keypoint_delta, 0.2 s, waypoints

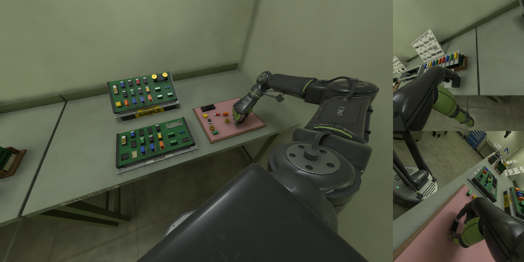R 230 506 479, -2 100 -2, -85 -3 -53, 21, tips 15 22 124, 15 72 125, 6 44 74, -9 40 66, -21 39 59. L -552 260 33, 1 100 0, 74 -1 -67, 96, tips 15 12 123, 21 -106 124, 4 -106 125, -13 -107 122, -28 -104 102. Base. Head -36 51. Camera 523, 0 77 63, 100 0 0

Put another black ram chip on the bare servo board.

R500505499496500498504500503t500503500i500496500m500500501r500500500l499500500 L500500500 B500500500
